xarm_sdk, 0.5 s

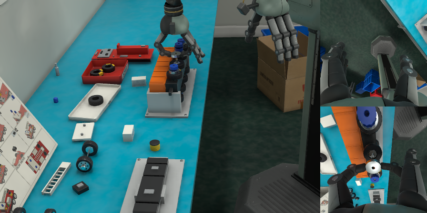R 457 -161 159, 0 0 -100, -79 61 0, 29, tips 0 -25 128, 23 84 143, 0 21 130, -23 79 145. L 420 243 318, 0 0 -100, 0 -100 0, 126, tips 0 76 145, 23 -74 147, 0 -74 147, -23 -74 147. Base. Camera 1194 1143 808, -40 -78 -49, -87 49 -7
right.set_servo_cartesian([457.3, -161.0, 159.1, -179.9, 0.3, -127.7])
right.set_gripper_position(193)
right.move_thumb(0.0, -24.8, 128.5)
right.move_index(23.0, 83.5, 143.4)
right.move_middle(0.0, 21.5, 130.0)
right.move_ring(-23.0, 79.4, 144.8)
left.set_servo_cartesian([420.3, 242.6, 318.2, -180.0, 0.1, 0.0])
left.set_gripper_position(850)
left.move_thumb(0.0, 75.7, 144.9)
left.move_index(23.0, -74.1, 146.5)
left.move_middle(0.0, -74.1, 146.5)
left.move_ring(-23.0, -74.1, 146.5)
base.move(0.0, 0.0, 0.0)

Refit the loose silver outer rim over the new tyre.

right.set_servo_cartesian([448.1, -172.9, 147.9, -179.9, 0.3, -127.7])
right.set_gripper_position(93)
right.move_thumb(0.0, -16.7, 125.2)
right.move_index(23.0, 88.4, 139.8)
right.move_middle(0.0, 8.2, 124.4)
right.move_ring(-23.0, 80.0, 144.4)
left.set_servo_cartesian([420.6, 242.7, 318.0, -180.0, 0.1, 0.0])
base.move(-0.1, 0.0, 0.0)
